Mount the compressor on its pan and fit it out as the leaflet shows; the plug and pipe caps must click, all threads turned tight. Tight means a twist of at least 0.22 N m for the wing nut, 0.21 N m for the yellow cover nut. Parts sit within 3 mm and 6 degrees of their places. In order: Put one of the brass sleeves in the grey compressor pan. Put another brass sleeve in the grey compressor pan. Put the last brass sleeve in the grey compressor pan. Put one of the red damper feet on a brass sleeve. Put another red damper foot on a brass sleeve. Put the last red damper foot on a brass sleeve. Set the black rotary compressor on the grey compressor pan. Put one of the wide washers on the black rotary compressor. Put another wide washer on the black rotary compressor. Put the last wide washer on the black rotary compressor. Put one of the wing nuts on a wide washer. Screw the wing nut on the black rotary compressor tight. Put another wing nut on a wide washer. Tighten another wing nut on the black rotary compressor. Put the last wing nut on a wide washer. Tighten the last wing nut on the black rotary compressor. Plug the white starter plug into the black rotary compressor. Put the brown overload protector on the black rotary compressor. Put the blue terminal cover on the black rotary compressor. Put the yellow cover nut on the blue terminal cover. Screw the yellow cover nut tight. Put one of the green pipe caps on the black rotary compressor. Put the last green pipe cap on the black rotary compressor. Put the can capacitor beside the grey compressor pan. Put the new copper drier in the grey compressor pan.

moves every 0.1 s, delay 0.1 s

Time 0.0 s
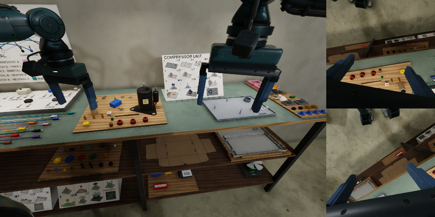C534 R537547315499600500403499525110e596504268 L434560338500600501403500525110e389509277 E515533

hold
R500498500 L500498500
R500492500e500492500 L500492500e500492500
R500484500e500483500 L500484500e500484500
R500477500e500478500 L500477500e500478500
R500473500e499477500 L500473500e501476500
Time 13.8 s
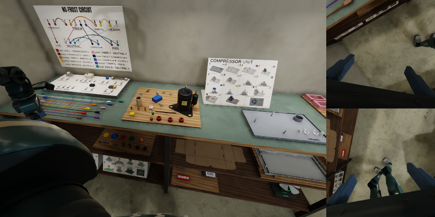C541 R619575244500600500532500405110e622525169 L382606360500600500559500419110e392518294 E537540

hold
hold
hold
hold
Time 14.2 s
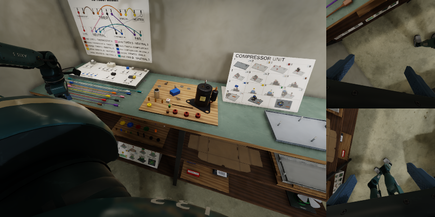C542 R620574237500600500526500403110e618524162 L391605368500600500554500416110e397518301 E541541

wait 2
B504498500
B512494499
B521490499
B529485498
B536481498
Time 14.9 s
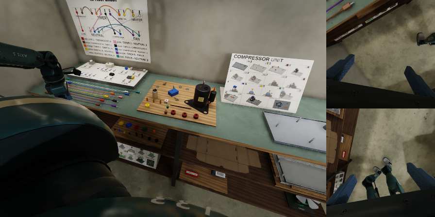C542 R620574237500600500526500403110e620524163 L391605368501600500554500416110e399518302 E541541

B543478497
B549475497
B554473496
B558470496
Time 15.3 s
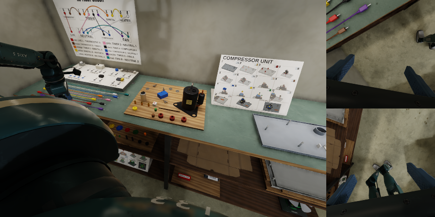C542 R620574237500600500526500403110e621524163 L391605368501600500554500416110e400518302 E541541

B562469496
B564468496
B564467496
B563467496
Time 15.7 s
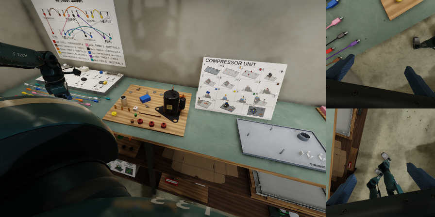C542 R620574237500600500526500403110e622524163 L391605368500600500554500416110e400518302 E541541

B562468496
B559470496
B556472496
B550475497
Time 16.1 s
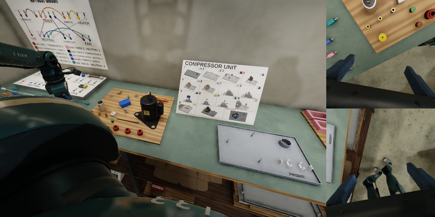C542 R620574237500600500526500403110e621524163 L391605368500600500554500416110e400518302 E540541

B544478497
B538481498
B531484498
B523488499
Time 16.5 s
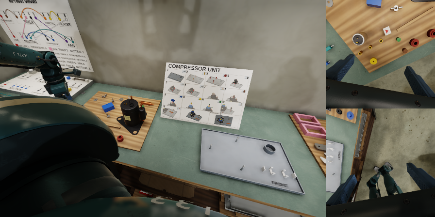C542 R620574237500600500526500403110e619524163 L391605368500600500554500416110e398518301 E540541

B514493499
R498499499
hold
hold
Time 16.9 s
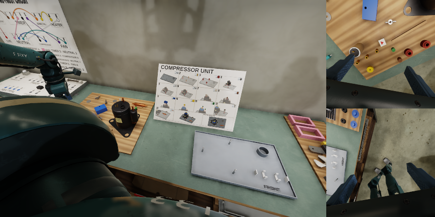C542 R620574237500600500526500403110e618524162 L391605368500600500554500416110e397518301 E540541

hold
hold
hold
hold
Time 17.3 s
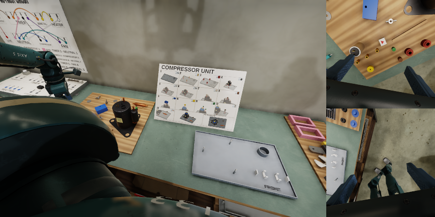C542 R620574237500600500526500403110e618524162 L391605368500600500554500416110e397518301 E541541

L500492500
L500487500
L500501501
L500523502500500500460
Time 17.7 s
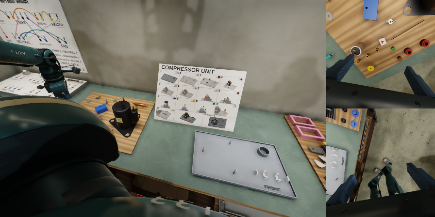C542 R620574237500600500526500403110e618524162 L391602368500600500554500416110e397517300 E541541

L500540504500500500460
L499544504500500500460
L500541502500500500460
L500534501500500500460
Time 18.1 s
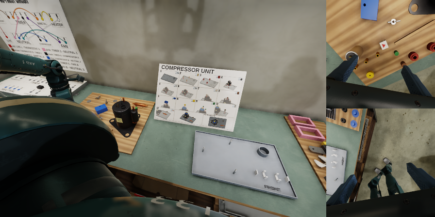C542 R620574237500600500526500403110e618524162 L391618369501600500554500416087e398525306 E541541

L500526501500500501460
L500519500500500501460
L500510500500500500464
hold
